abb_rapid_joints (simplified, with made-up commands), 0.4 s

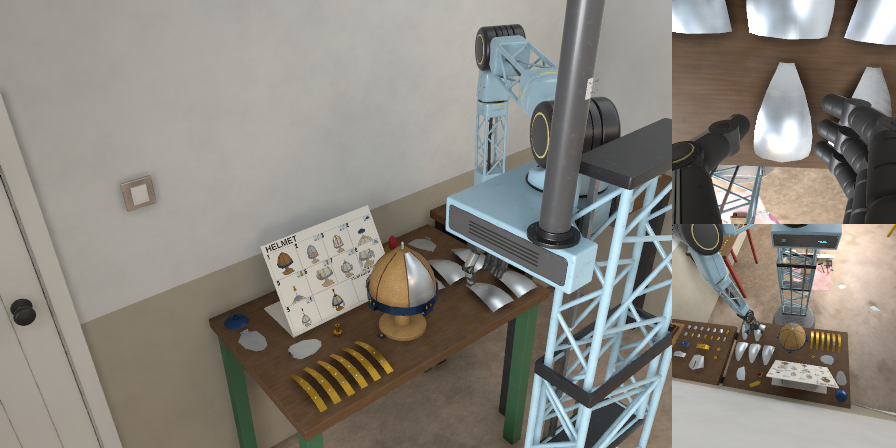R joints 32 78 0 105 -8 -4 67, 490 -274 77, 0 0 -100, -1 -100 0, 75, tips 0 -50 176, 30 48 178, 0 48 178, -30 48 178. Torso joints 859. Base. Camera -583 1009 1200, 73 -48 -49, -58 -81 -6
MoveAbsJ [32.2,78.5,-0.4,105.5,-8.3,-4.0,66.6], v10, fine, tool0;
g_MoveTo 75.3;
Set_thumb [0.0,-50.1,175.8];
Set_index [30.3,48.0,178.2];
Set_middle [0.0,48.4,178.1];
Set_ring [-30.3,48.4,178.1];
Set_torso [859.3];
Set_base [0.0,0.0,0.0];

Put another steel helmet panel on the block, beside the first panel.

MoveAbsJ [32.3,80.4,-0.6,104.1,-8.2,-4.9,66.4], v50, fine, tool0;
g_MoveTo 76.0;
Set_thumb [0.0,-51.2,175.8];
Set_index [30.3,48.2,178.2];
Set_middle [0.0,48.7,178.1];
Set_ring [-30.3,48.7,178.1];
